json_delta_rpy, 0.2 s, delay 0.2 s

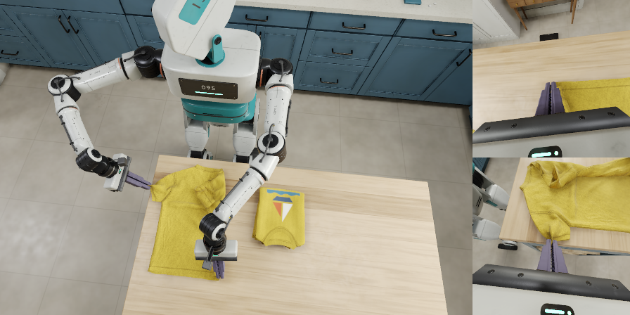R 445 -222 31, 0 50 -87, 100 -2 -1, 4. L 733 111 62, 44 10 -89, 9 -99 -6, 3. Base. Camera 771 170 1155, -40 -5 -92, -11 99 0

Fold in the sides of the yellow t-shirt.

{"right": {"grip": 0.01}, "left": {"position": {"x": 1.0, "y": -10.7, "z": -1.6}, "rotation": {"roll": 1.5, "pitch": -1.1, "yaw": -1.0}, "grip": 0.00}}
